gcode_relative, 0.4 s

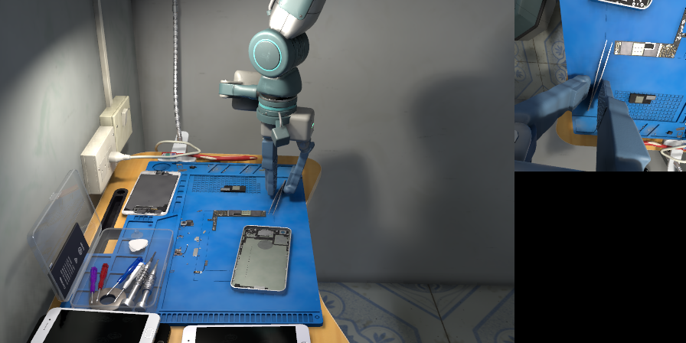R 320 513 24, 0 0 -100, 22 98 0, 17. Camera -560 527 527, 88 2 -47, 2 -100 1

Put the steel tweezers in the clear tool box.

G91 G1 X-0.2 Y-1.4 Z-6.4
